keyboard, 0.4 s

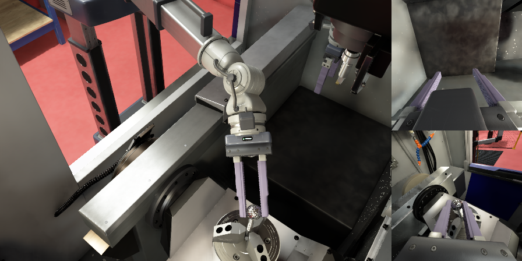R 106 570 293, 6 55 -83, -97 24 9, 27. L 378 678 759, 0 100 0, -62 0 -78, 80. Camera 1775, 0 77 64, 100 0 0

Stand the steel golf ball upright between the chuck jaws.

R> a1 f8 x27 L> f8 s1
